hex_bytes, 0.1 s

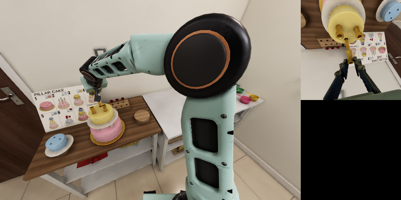R -329 319 506, -46 69 56, -77 0 -64, 22. Base. Camera 650, 0 60 80, 100 0 0

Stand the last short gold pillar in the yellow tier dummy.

8807FF8798047FA7FBE99800800800
